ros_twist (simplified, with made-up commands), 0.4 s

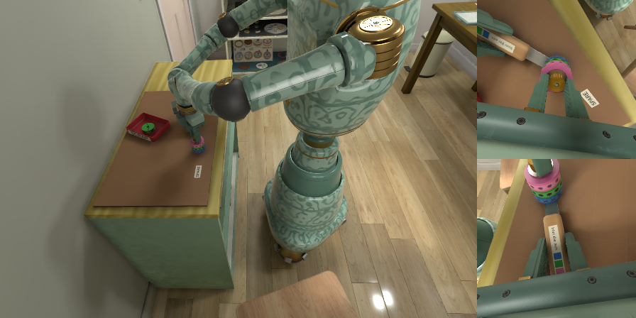R 501 -87 28, -11 69 -71, 99 16 0, 27. L 484 17 78, 0 0 -100, -46 89 0, 24. Base. Camera 397 739 728, -6 -67 -74, -99 15 -6

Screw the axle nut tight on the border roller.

right_twist: {linear: {x: 0.000, y: 0.000, z: 0.000}, angular: {x: 0.00, y: 0.00, z: 0.00}}
right_gripper: {position: 0.000}
left_twist: {linear: {x: 0.000, y: 0.000, z: -0.002}, angular: {x: -0.02, y: -0.01, z: -1.97}}
left_gripper: {position: 0.000}
cmd_vel: {linear: {x: 0.000, y: 0.000}, angular: {z: 0.000}}
